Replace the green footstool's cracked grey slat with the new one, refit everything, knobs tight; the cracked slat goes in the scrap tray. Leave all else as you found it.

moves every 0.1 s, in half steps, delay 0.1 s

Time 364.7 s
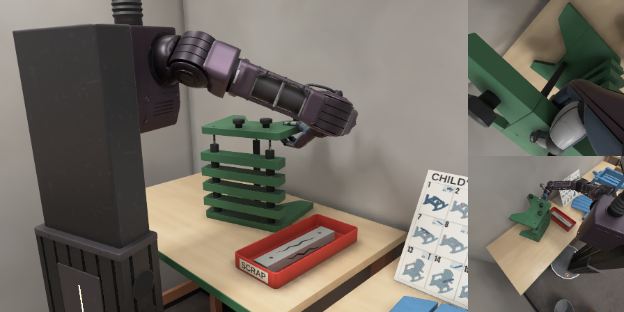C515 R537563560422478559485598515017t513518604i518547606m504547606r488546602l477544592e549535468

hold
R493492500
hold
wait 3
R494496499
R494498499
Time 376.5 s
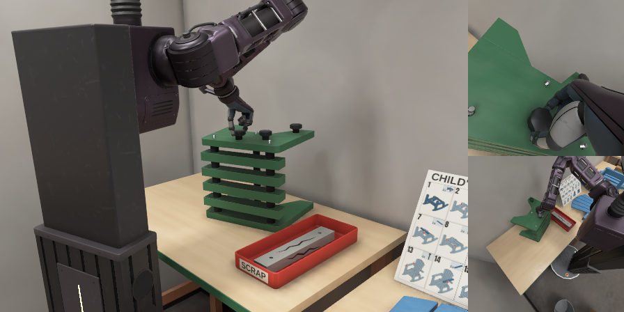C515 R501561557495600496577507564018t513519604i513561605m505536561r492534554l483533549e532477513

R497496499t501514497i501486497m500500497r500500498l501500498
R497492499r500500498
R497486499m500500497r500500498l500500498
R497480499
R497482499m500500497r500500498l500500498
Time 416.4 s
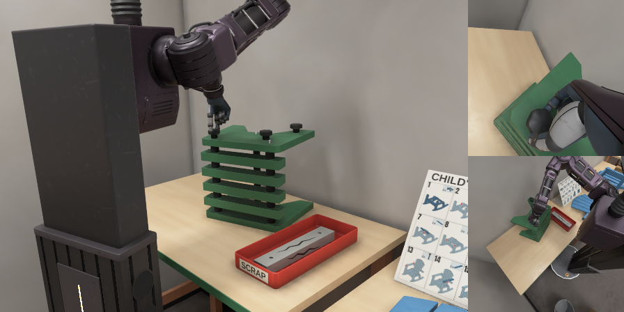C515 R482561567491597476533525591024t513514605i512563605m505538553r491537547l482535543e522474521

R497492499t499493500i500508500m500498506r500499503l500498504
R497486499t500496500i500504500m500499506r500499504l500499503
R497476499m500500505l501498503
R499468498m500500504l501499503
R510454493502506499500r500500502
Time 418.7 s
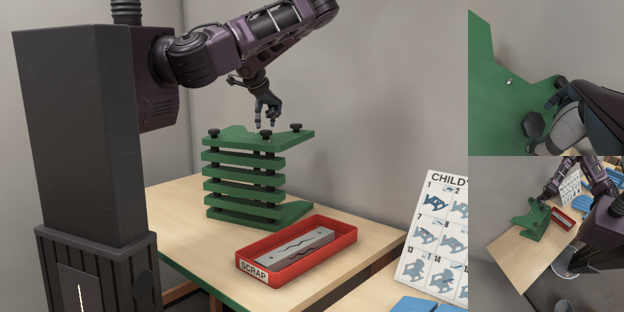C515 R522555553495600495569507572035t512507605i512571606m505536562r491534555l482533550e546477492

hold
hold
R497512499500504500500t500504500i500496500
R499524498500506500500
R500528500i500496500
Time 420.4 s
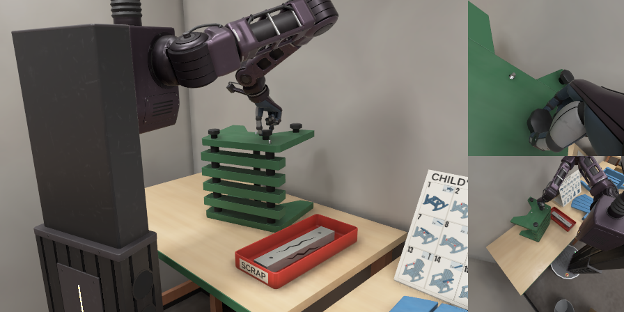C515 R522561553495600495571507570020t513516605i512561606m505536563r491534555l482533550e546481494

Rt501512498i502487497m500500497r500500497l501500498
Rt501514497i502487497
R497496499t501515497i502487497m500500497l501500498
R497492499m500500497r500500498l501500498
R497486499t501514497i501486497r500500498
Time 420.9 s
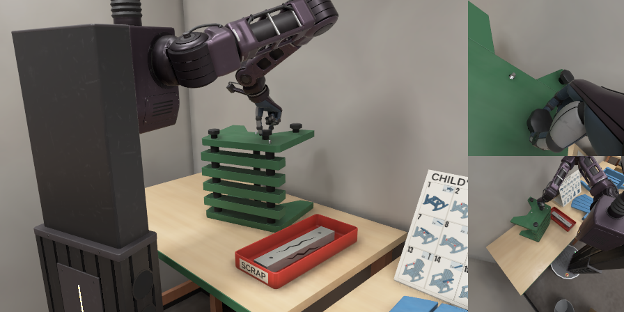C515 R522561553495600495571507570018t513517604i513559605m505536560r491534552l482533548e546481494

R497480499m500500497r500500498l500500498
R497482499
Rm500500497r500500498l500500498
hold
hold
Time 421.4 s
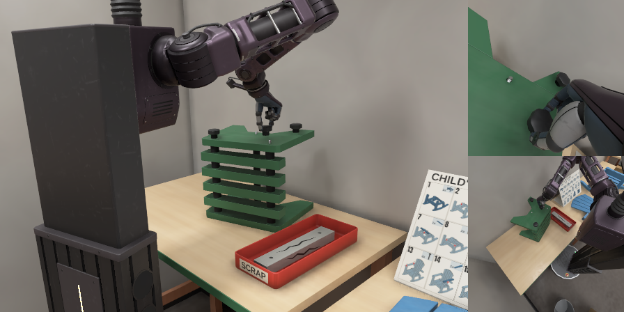C515 R522557553495600495571507570018t513517604i512559605m506537555r492534550l482533545e546479493

R500494478500468500500m500501499r500501499l500501499e527522447
R501488456500436500500e548550394
R505488441500422500500e546558370
R506494445500428500500e529552385
R501502463500446500500m500500499r500501499l500501499e515536419
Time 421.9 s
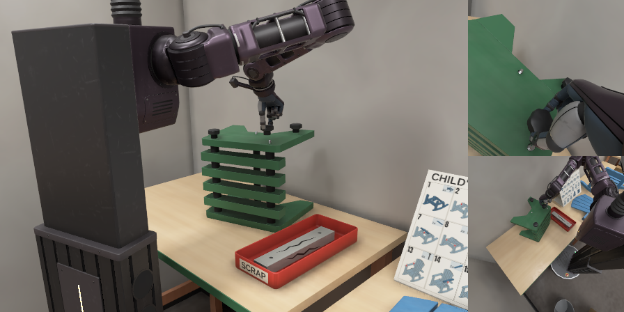C515 R523556546497600493544508590018t513517604i512559605m506537553r492534548l482534544e553486477

R498510480498466501500
R497510495498484501500
hold
hold
R499498498
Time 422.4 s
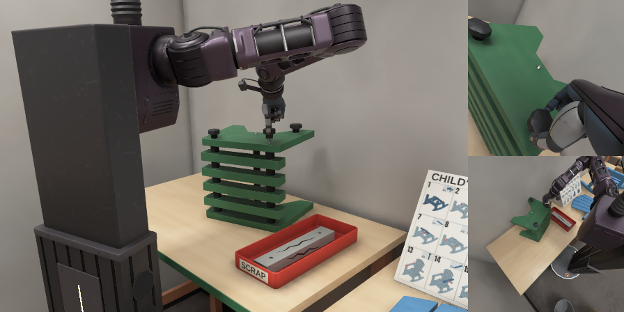C515 R524557540498600492517508598018t513517604i512559605m506537553r492535547l482535543e555491466

hold
R497500499499498498500
R500500500
hold
hold
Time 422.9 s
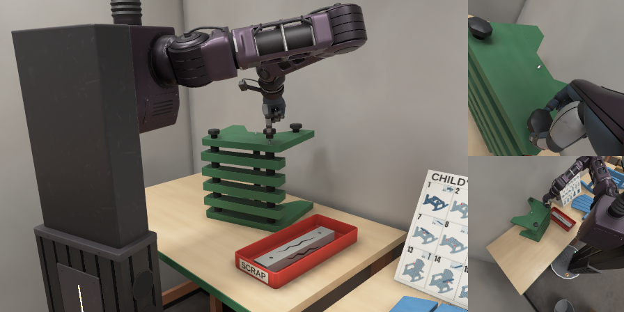C515 R524557540499600492516508598018t513517604i512559605m506537552r492535547l482535543e555491466

hold
R497500499
R497502499
R498506501500498500500
R498508501
R498510501
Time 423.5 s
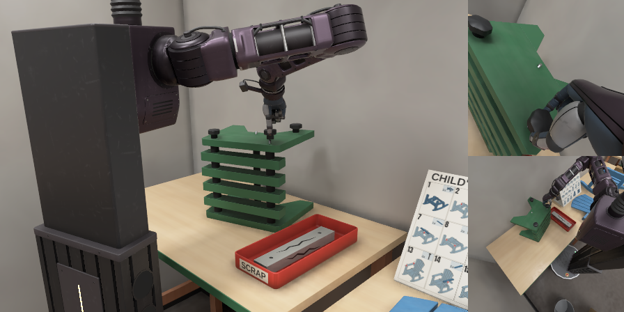C515 R524558540499600492516508598018t513517604i512559605m506537552r492535547l482535543e555492466

R497510499
R497498499
hold
hold
hold
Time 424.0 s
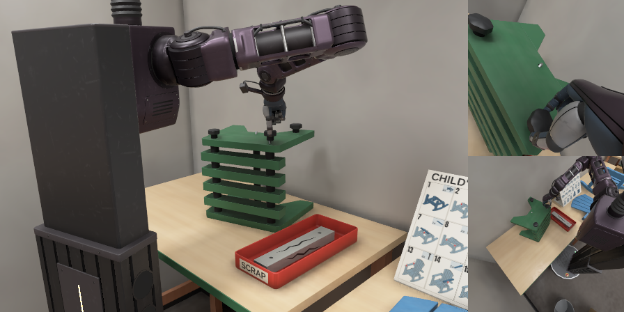C515 R524559540499600492515508598018t513518604i512559606m506537552r492535547l482535543e555492466

hold
hold
R497494499
R497492499
R496492501
hold
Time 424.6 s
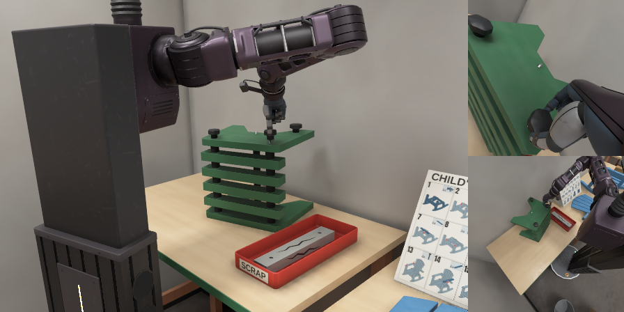C515 R524558540499600492515508598018t513518604i512559606m506537552r492535547l482535543e555492465

hold
R498500501
hold
hold
R497502499502500499500
R497504499
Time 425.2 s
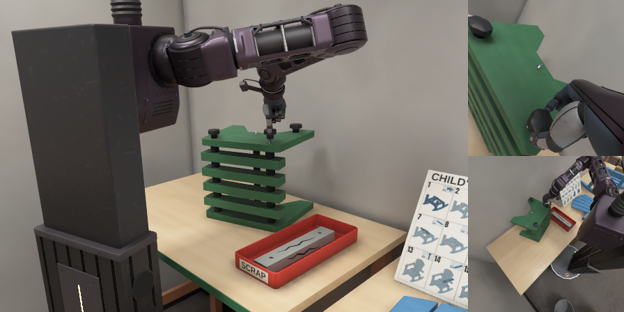C515 R524558540499600492515508598018t513518604i512559606m506537552r492535547l482535543e555492466

R498506501
R498508501t500513497r500501499l500501500
R498510501
R497508499
hold
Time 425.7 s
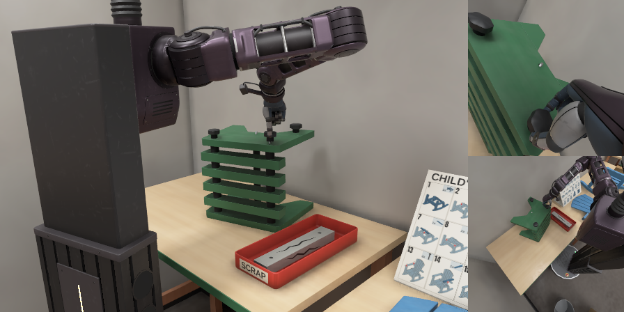C515 R524560540499600492515508599018t513517604i512559606m506537552r492536547l481535543e555493466

hold
hold
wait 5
R500498500500516500500
R502498499500532500500
R502498499500554500500
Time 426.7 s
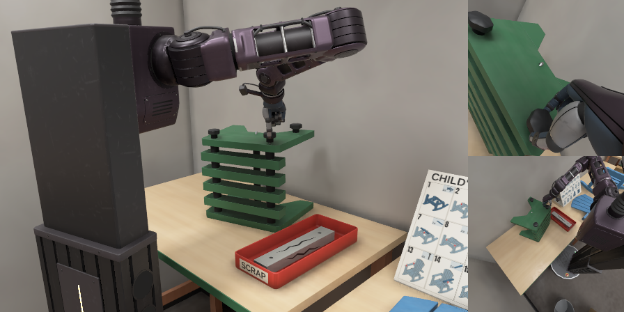C515 R524560540499600493519508598018t513517604i512559606m506537552r492536547l481535543e555493466

R502498499500572500500
R502500499500582500500e493490561
R500500500500582500500e483462577
R500498500499582498500e471440588
R500498500499584498500e461432591
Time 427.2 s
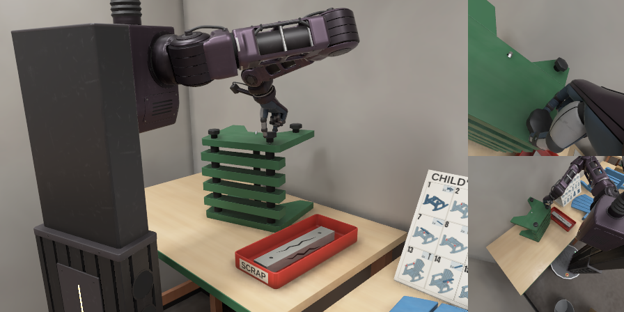C515 R524560540494600495570508571018t513517604i513558606m506537552r492536547l481535543e553491478

R501498497499584498500e453436586
R501498497500584500500e450440576
R499500498500582500500e445446572
R499498498500576500500e441448563
R497498499499550498500
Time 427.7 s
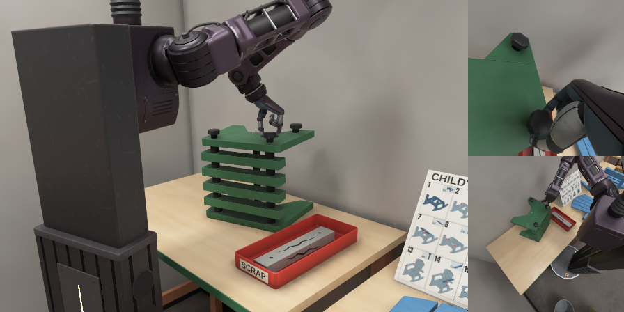C515 R525560540492600499600508506019t512516604i513557605m506537552r492536547l481535543e542476499

R497498499500522500500
hold
hold
hold
R497498499500496500500t501507499i501494498e491486501
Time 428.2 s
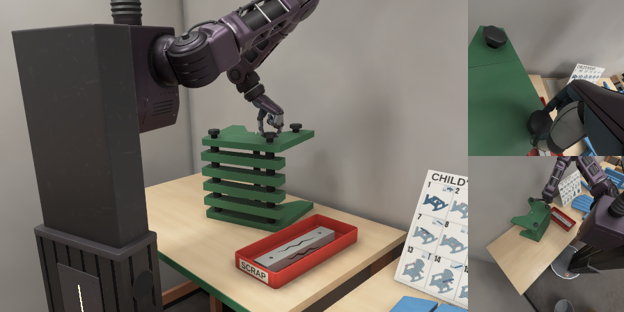C515 R525560540493600501598507483019t511516604i512557605m506537552r492536547l481535543e537472504

R496498498500484500500t499500500i500499500e490482500
R497498499499446506500t500498500i500502500
R497500499498408511500t499496500i500504500e542506434
R498500501497386514500t500494500i500508500m500499502r500500501l500500501e565538404
R497500502496380512500t501494500i501508500m500500505r500498505l501498503e576572384
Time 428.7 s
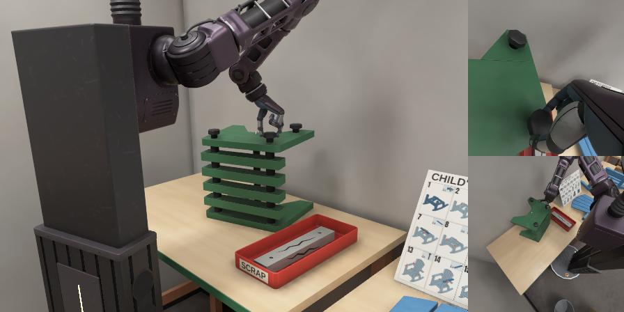C515 R524560540489599497598511517023t511513604i512561606m506537552r492536547l481535543e539470498

R496500505494378512500t502498500i501506500m500500505r500499504l501498505e568596384
R496500505491378508500t501502500i500501500m500500505r500499506l500499503e551596399
R495498503489380505500m500500505r500499504l500500501e529564429
R494500502488380504500i500498500l500500501
R492500503492380503500m500500503r500500502
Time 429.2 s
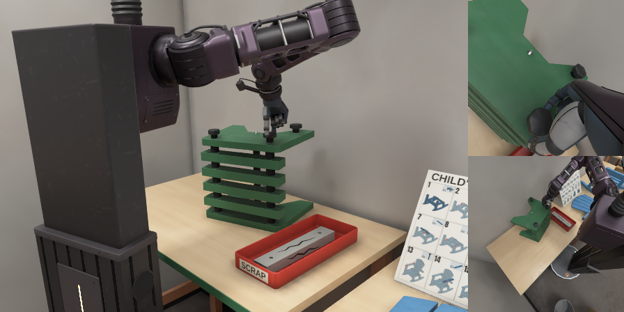C515 R524560540493597478533523592029t512511604i513568606m506537560r492534553l482534547e554488474

R494498502498380501500t500501500l500500501
R494498499500378500500l500500501
R495500496500378500500l500500501
R493500497500378500500l501499502e499514527
R493500497500380500500
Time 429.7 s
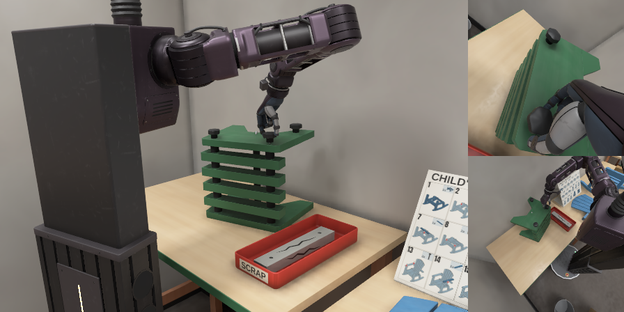C515 R524560540517596480437526573027t512512604i513567606m506537562r492534555l482534548e554491474

R495500496500378500500l500500501
R495500493500378500500e490502546
R498498494500378500500e487490548
R499498496502380499500e480470553
R499500496500380500500e474456554
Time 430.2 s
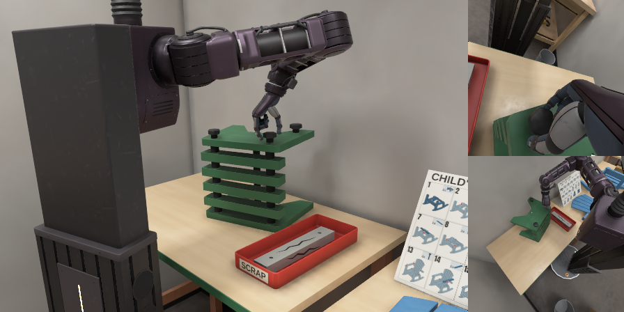C515 R524560540525597505405526480027t512512604i513567606m506537562r492534555l482533550e552493485

R501498497500388500500e473452548
R499498498500428500500
R499498498500468500500
hold
hold
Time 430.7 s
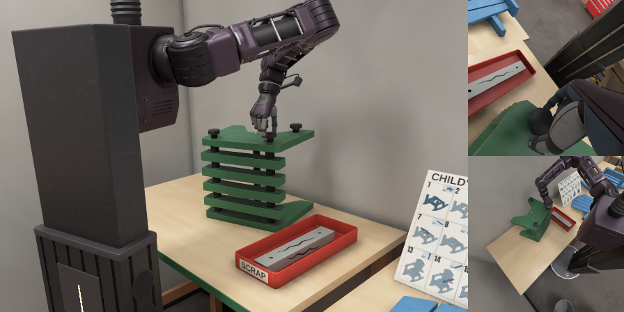C515 R524560540515597521444526421027t512512604i513567606m506537562r492534555l482533550e547485494

hold
R496500501502504499500t500505500i500495500
R493500500502506499500
R494500499500508500500t500505500i500494500
R497498499500516500500t500504500i500494500e499494498
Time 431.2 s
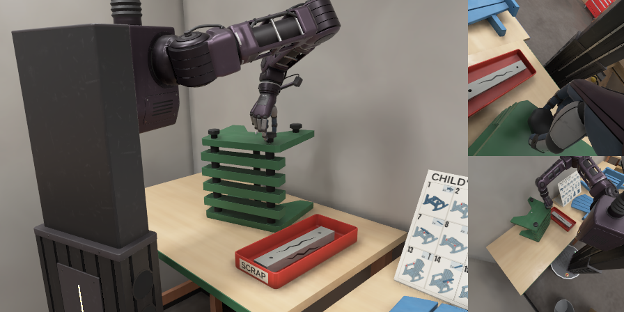C515 R524560540515596521443526422022t512515604i513563606m506537562r492534555l482533550e548485494

R497498502500554500500t500502500i500497500
R495498503500594500500t501507499i500492498m500500498r500500499l501500499e509496472
R496500505500618500500t502512498i501487497m500500497r500500497l501500498e518508456
R496500505500622500500t502513497i501486496e523522445
R496498505500624500500t502514497i502484496m500500497l500500498e522524441
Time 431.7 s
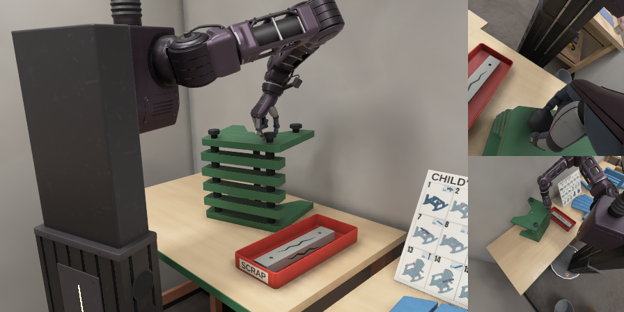C515 R524560540524597510410526465019t512517604i513561606m506537561r492534554l482533549e549485489

R499498506500624500500r500500498l500500498e517518444
R499498506500624500500m500500497r500500498e514514446
R501498504500624500500r500500498l500500498e510512454
R502498503500624500500e507506461
R502498503500624500500m500500498r500500498l500501498e506508469
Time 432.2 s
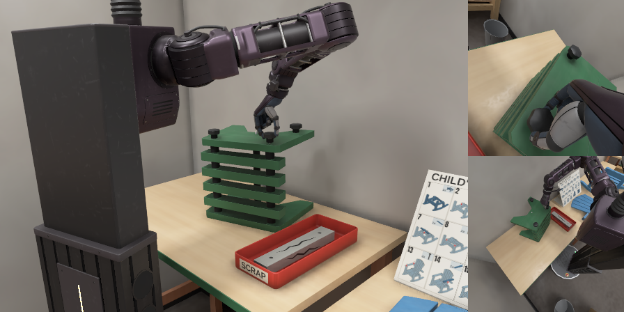C515 R524560540520596483427526563018t512518604i513561605m506537557r492534551l482533546e554490476

R501498502500624500500
R503498501500624500500m500500498r499500498l500501498
R503498501502626499500
R503498501502626499500m500501498r500501499l500501499
R502498499500624500500e493488539
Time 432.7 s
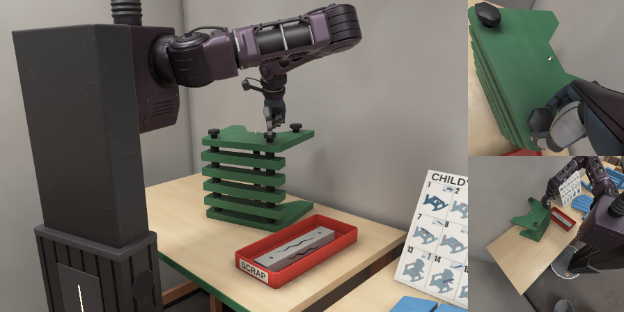C515 R524560540494596474521527594018t512518604i513561605m506537554r491534548l482534543e554491474

R501498497500624500500e484470555
R501498497500624500500r500501499e472450568
R499498496499624498500e462436572
R499498496499626498500e457436571
R499498496500624500500e456448562
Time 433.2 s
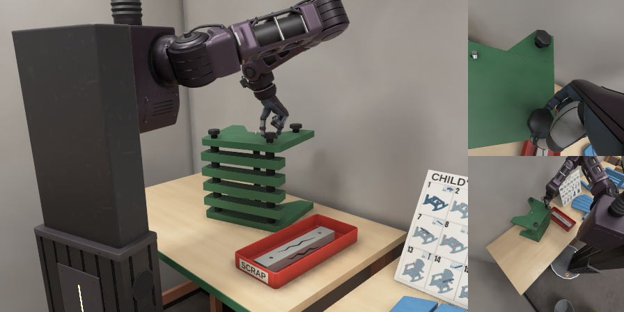C515 R524561540475596493593526525019t512518604i513560605m506538553r492535547l482535543e549482488

R497498495500624500500e462462551
R497498495500616500500e464464542
R496498498500578500500
hold
R497498499500506500500
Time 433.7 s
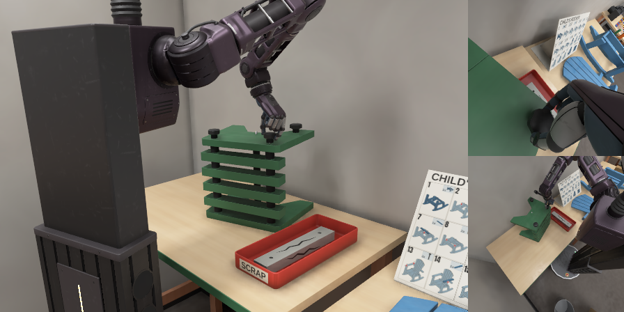C515 R524561540480597517574526438019t511518604i513560605m506538553r492536547l482535543e540472500

hold
hold
R497498499500496500500t502507499i501493499
R497498499500484500500t500499500i500499500
R499496503500444500500t500498500i500502500e502490489
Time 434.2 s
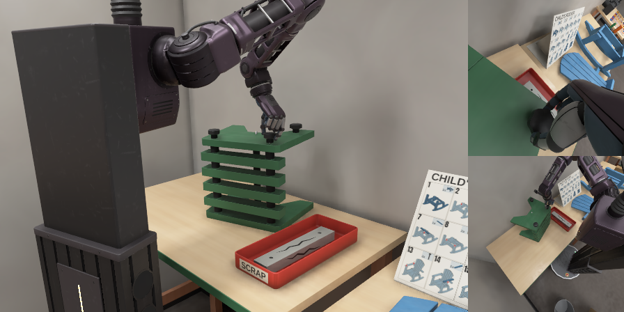C515 R524561540480597517573526436019t511517604i513560605m506538553r492536547l482535543e539472500

R501498504500404500500t499496500i500504500
R498498504500380500500t499495500i500505500m500499502r500500501l500500501
R495500503500374500500t500496500i500504500m500499506r500497503l500500503e536524446
R496500505500372500500t501497500m500498506r500499505l500499503e549548430
R496500505500374500500t501500500m500500506r500499503l501498505e551566423
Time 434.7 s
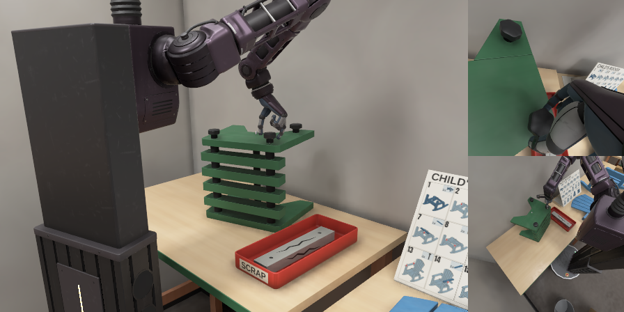C515 R524560540474597498596526507027t511512605i513566606m506537555r492535548l482535544e543473493

R495498503500374500500m500500504r500500502e546572419
R494498502500374500500r500500502l500499502e535568427
R494500502500376500500l500500502
R494500502500374500500r500500502
R491498501502376499500m500500501l500500501
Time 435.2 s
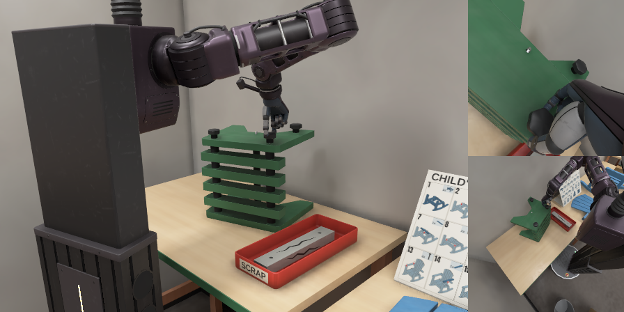C515 R524560540490596475537527589028t512511604i513567606m506536562r492534553l482533549e553488476

R493498500503378501500r500500502
R494500499500376500500e504524499
R494500499500374500500
R493500497500372500500
R494500495500372500500
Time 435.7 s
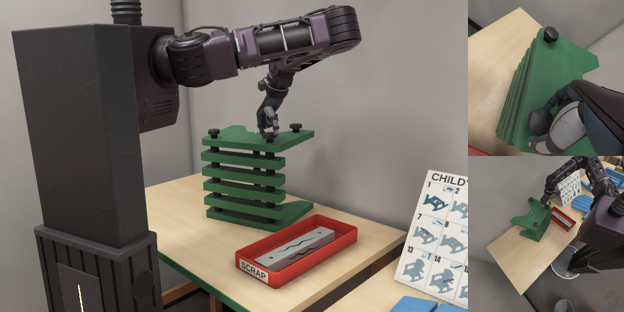C515 R524560540517596480439526575028t512511604i513567606m506536562r492534555l482533550e554492474

R494500495500372500500e494510543
R497500495500372500500e489500551
R497498495500372500500e487488551
R498498494500374500500e478466556
R499498496500374500500e471444557
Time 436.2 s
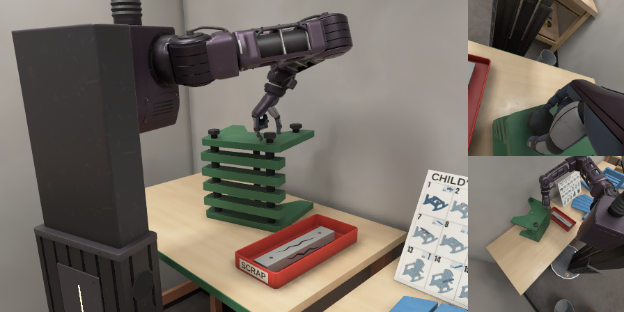C515 R523560540525597506406526478028t512511604i513567606m506536562r492534555l482533550e552494485

R502498496502374499500e466438556
R502498496500374500500e469450543
R503500498500378500500e469456539
R502500499500418500500
R499498498500466500500
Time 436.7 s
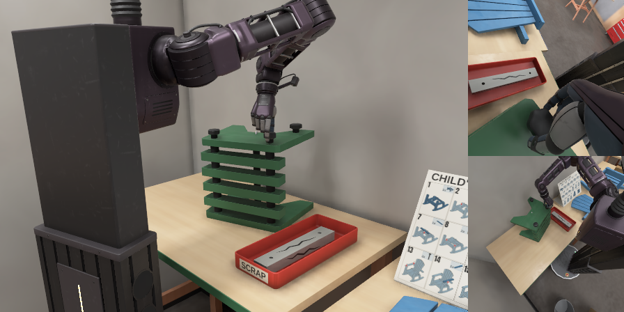C515 R524560540506597525476526406028t512511604i513567606m506536562r492534555l482533550e544481498

hold
hold
hold
R496500501t500505500i500495500
R496500501500504500500
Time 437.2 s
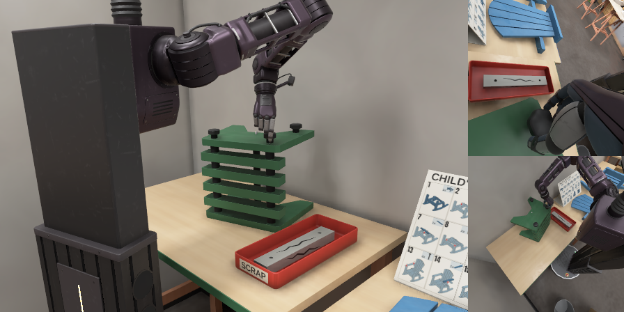C515 R524560539502597526491526404028t512512605i513567606m506536562r492534555l482533550e544480498

R496500501500508500500t500505500i500495500
R497500499502516499500t500504500i500494500
R496498501502554499500t500504500e503498493
R494498502500596500500t501504499i501495499
R493498505500620500500t502509498i501490497m500500498r500500498l500500498e512502475
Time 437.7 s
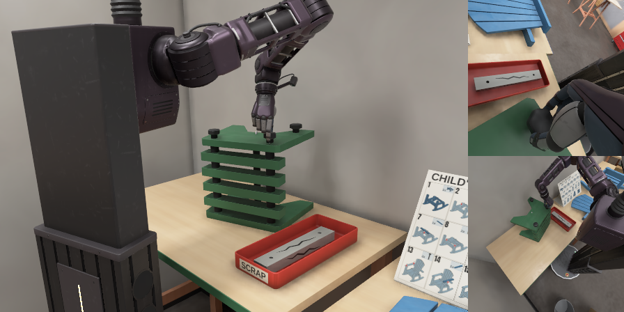C515 R524560540509596525466526410020t511516605i513562606m506536562r492534555l482533550e544480498

R493500505500626500500t503513497i502485496m500500497l501500498e523518460
R493498505500626500500r500500497e534542444
R495498503500624500500m500500497l501500498e536550436
R498498504500626500500t501512498m500500497r500500498e529538436
R498498504500626500500i501486497r500500498l500500498
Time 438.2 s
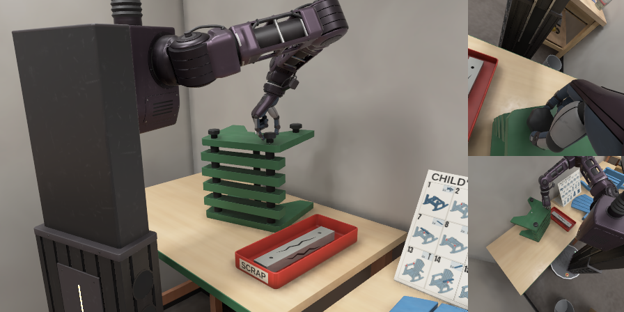C515 R524561540526596503404526489018t512518604i513561605m506536559r492534552l483533547e550486487

R498498504500626500500m500500497r500500498l500500498e514512446
R498498504500624500500e512514450
R501498504500624500500m500500497r500500498l500500498
R501498502500624500500e504504471
R501498502500624500500e504510478
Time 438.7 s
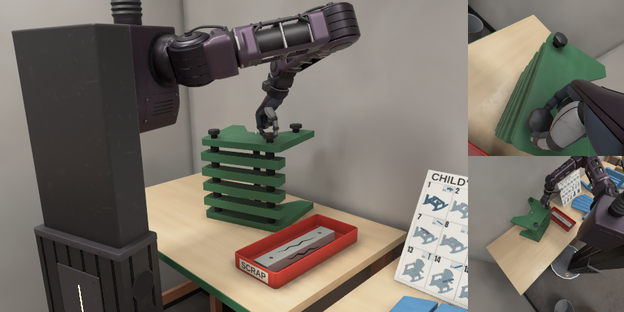C515 R524561540515596478445527579019t512517604i513561605m506536554r492534549l482533544e554490475

R501498502502626499500t503512497m500501499r499501499l500501499
R503498501502626499500
R502498499500628500500
R502498499500626500500e491486540
R501498497500626500500i501487497r500501499l500501499e487472551
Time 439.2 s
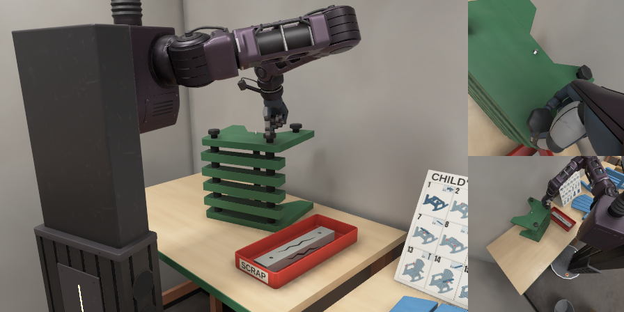C515 R524561540487596477546526585019t512517604i513561605m506537553r491534548l482534543e554491475

R499498498499626498500e477452565
R498498497499628498500e463438577
R499498496499628498500e456432574
R498498494497628499500e455444565
R497498495497628499500e460456555
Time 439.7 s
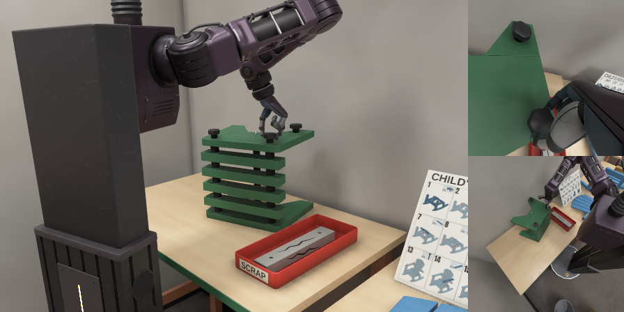C515 R524561540474596501596526498019t512517604i513560605m506537553r492535547l482535542e547480491

R497498495497622499500e464468547
R496498498499584498500
R497496499500538500500
hold
R498498501
